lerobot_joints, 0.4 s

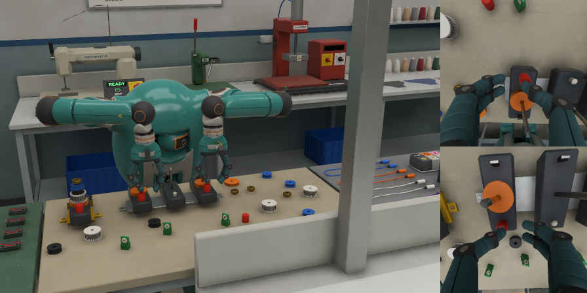R joints 125 64 -81 102 105 -90 -24, 507 -138 92, 1 0 -100, 1 100 0, 26, tips 0 -21 144, 12 22 146, -12 22 146. L joints 119 52 -69 97 -81 96 -18, 508 72 92, 2 -1 -100, 0 -100 1, 25, tips 0 20 144, 12 -22 146, -12 -22 147. Torso joints 368. Base. Camera 1867 -318 688, -90 28 -33, 30 96 -1
{"right_j1.pos": 125.1, "right_j2.pos": 63.9, "right_j3.pos": -80.7, "right_j4.pos": 101.9, "right_j5.pos": 104.9, "right_j6.pos": -89.7, "right_j7.pos": -24.1, "right_grip.pos": 21, "right_thumb_x.pos": 0.0, "right_thumb_y.pos": -21.2, "right_thumb_z.pos": 143.8, "right_index_x.pos": 11.5, "right_index_y.pos": 22.1, "right_index_z.pos": 146.4, "right_middle_x.pos": -11.5, "right_middle_y.pos": 21.9, "right_middle_z.pos": 146.4, "left_j1.pos": 119.2, "left_j2.pos": 52.4, "left_j3.pos": -69.5, "left_j4.pos": 97.1, "left_j5.pos": -80.7, "left_j6.pos": 95.9, "left_j7.pos": -17.7, "left_grip.pos": 20, "left_thumb_x.pos": 0.0, "left_thumb_y.pos": 20.4, "left_thumb_z.pos": 143.9, "left_index_x.pos": 11.5, "left_index_y.pos": -21.8, "left_index_z.pos": 146.4, "left_middle_x.pos": -11.5, "left_middle_y.pos": -21.9, "left_middle_z.pos": 146.5, "t1.pos": 368.1, "forward.pos": 0.0, "left.pos": 0.0, "turn_left.pos": 0.0}

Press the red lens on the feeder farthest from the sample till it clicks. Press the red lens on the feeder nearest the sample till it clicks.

{"right_j1.pos": 123.7, "right_j2.pos": 63.6, "right_j3.pos": -81.2, "right_j4.pos": 101.6, "right_j5.pos": 104.2, "right_j6.pos": -88.5, "right_j7.pos": -24.5, "right_grip.pos": 23, "right_thumb_x.pos": 0.0, "right_thumb_y.pos": -24.4, "right_thumb_z.pos": 146.6, "right_index_x.pos": 11.5, "right_index_y.pos": 22.5, "right_index_z.pos": 146.4, "right_middle_x.pos": -11.5, "right_middle_y.pos": 22.5, "right_middle_z.pos": 146.3, "left_j1.pos": 118.2, "left_j2.pos": 51.8, "left_j3.pos": -70.4, "left_j4.pos": 96.6, "left_j5.pos": -81.6, "left_j6.pos": 95.5, "left_j7.pos": -18.2, "left_grip.pos": 24, "left_thumb_x.pos": 0.0, "left_thumb_y.pos": 24.9, "left_thumb_z.pos": 146.3, "left_index_x.pos": 11.5, "left_index_y.pos": -22.3, "left_index_z.pos": 146.4, "left_middle_x.pos": -11.5, "left_middle_y.pos": -22.5, "left_middle_z.pos": 146.5, "t1.pos": 366.8, "forward.pos": 0.0, "left.pos": 0.0, "turn_left.pos": 0.0}
